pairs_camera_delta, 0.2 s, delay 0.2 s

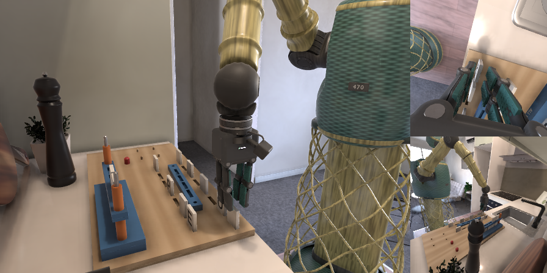R 59 126 593, 0 95 30, -92 12 -38, 23. Base. Camera 381, 0 -95 -30

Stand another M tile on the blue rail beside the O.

position x=+0 y=+13 z=+4 rotation rx=-0.5 ry=-0.5 rz=-0.2 | base forward=+0 left=+0 turn_left=+0.0
